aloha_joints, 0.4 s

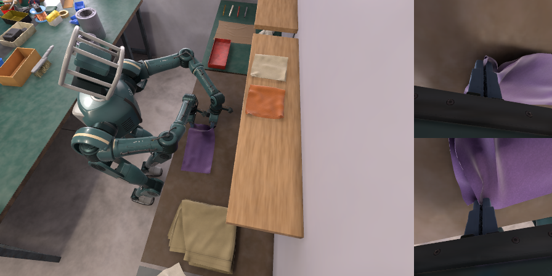R joints 84 -16 -98 71 84 -87 88, 381 154 806, 4 -8 -100, 0 -100 8, 2. L joints 92 36 -106 85 103 -74 -135, 501 163 814, -9 -14 -99, 0 -99 14, 2. Torso joints 313. Base. Camera 598 -609 1929, -9 52 -85, 99 17 0
[1.607, 0.630, -1.844, 1.485, 1.791, -1.284, -2.348, 0.02, 1.465, -0.272, -1.704, 1.246, 1.468, -1.515, 1.530, 0.02, 0.313, 0.000, 0.000, 0.000]

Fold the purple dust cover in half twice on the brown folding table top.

[1.601, 0.632, -1.841, 1.481, 1.796, -1.282, -2.357, 0.00, 1.464, -0.272, -1.699, 1.243, 1.467, -1.510, 1.536, 0.38, 0.313, 0.000, 0.000, 0.000]
